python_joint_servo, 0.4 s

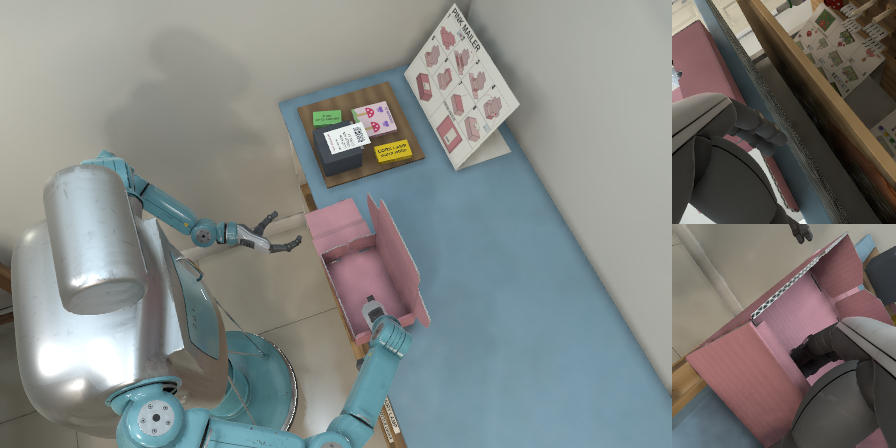R joints 65 31 -83 77 -91 49 117, 506 -112 24, 22 -8 -97, -9 99 -10, 81, tips 15 -1 124, 21 95 126, 4 95 125. L joints -16 44 -41 102 -103 -33 51, 363 252 -24, 91 34 -24, -35 94 0, 92, tips 15 7 124, 21 -100 125, 4 -100 125. Torso joints 390. Base. Camera 329 -442 1354, 11 43 -90, 94 -33 -4
right.servo_j([1.137, 0.549, -1.447, 1.342, -1.586, 0.863, 2.038])
right.gripper.move(0.081)
right.move_thumb(0.015, -0.001, 0.124)
right.move_index(0.021, 0.095, 0.126)
right.move_middle(0.004, 0.095, 0.125)
left.servo_j([-0.271, 0.765, -0.708, 1.783, -1.796, -0.573, 0.887])
left.gripper.move(0.092)
left.move_thumb(0.015, 0.007, 0.124)
left.move_index(0.021, -0.100, 0.125)
left.move_middle(0.004, -0.100, 0.125)
torso.move(0.390)
base.move(0.000, 0.000, 0.000)

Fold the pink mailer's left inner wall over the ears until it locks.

right.servo_j([1.136, 0.530, -1.470, 1.321, -1.619, 0.865, 2.057])
right.gripper.move(0.083)
right.move_index(0.023, 0.097, 0.126)
right.move_middle(0.004, 0.094, 0.125)
left.servo_j([-0.147, 0.775, -0.730, 1.697, -1.819, -0.511, 0.986])
